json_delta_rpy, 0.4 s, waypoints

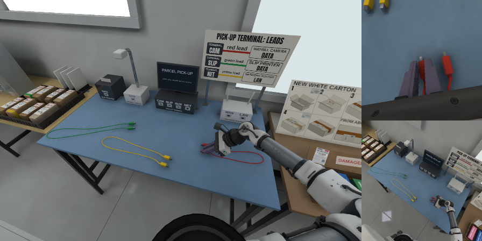R 683 28 28, -9 68 -73, 99 13 0, 11. Base. Camera 249 24 627, 69 21 -69, 29 -96 0

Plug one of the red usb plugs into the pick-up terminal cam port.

{"arm": {"position": {"x": -3.2, "y": -0.9, "z": 0.8}, "rotation": {"roll": 1.0, "pitch": -5.9, "yaw": 0.0}, "grip": 0.08}}
